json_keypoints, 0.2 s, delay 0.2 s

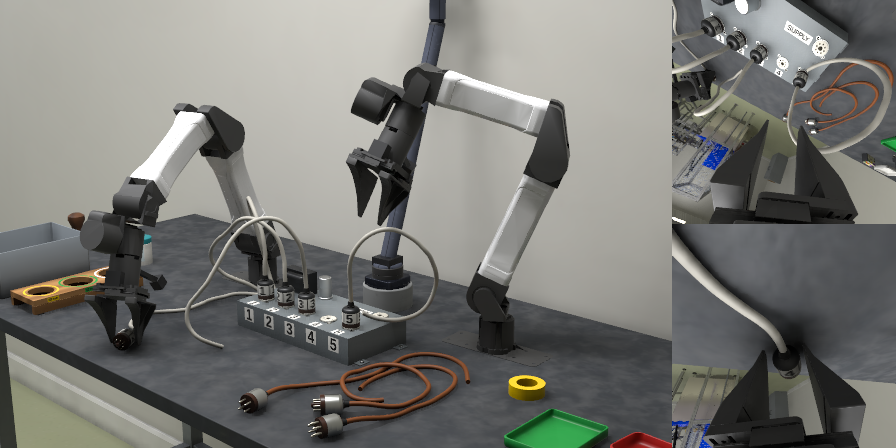R 477 -228 14, 37 20 -91, -51 86 -2, 48. L 188 119 243, 52 -15 -84, -14 96 -25, 39. Camera 1539 1267 692, -71 -65 -25, -67 74 -2
{"right": {"points": [433.3, -251.7, 123.1, 494.4, -257.2, 14.6, 460.3, -199.0, 13.4]}, "left": {"points": [125.6, 136.7, 344.2, 183.6, 147.4, 235.7, 191.7, 91.0, 250.3]}}

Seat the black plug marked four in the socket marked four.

{"right": {"points": [433.3, -251.6, 123.0, 487.5, -245.2, 14.2, 466.6, -209.9, 13.6]}, "left": {"points": [125.6, 136.7, 344.1, 183.7, 147.5, 235.5, 191.7, 91.1, 250.2]}}
